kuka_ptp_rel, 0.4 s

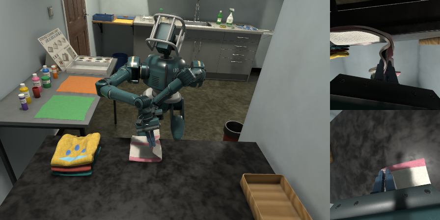R joints 89 26 -83 78 -100 70 56, 615 -64 844, 38 28 -88, 1 -96 -29, 6. L joints 110 -21 -131 113 -143 103 -50, 433 -61 812, 98 1 -17, 5 95 31, 8. Torso joints 220. Base. Camera 1429 -74 1540, -85 6 -52, 2 100 8

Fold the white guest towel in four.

R: PTP_REL {A1 -2.43, A2 4.00, A3 1.77, A4 1.31, A5 2.25, A6 -3.15, A7 -2.50}
R: GRIP(7.5)
L: PTP_REL {A1 -1.43, A2 -0.33, A3 1.28, A4 -2.18, A5 -0.27, A6 -0.54, A7 -14.66}
L: GRIP(4.3)
SET_torso({t1 -2.3})
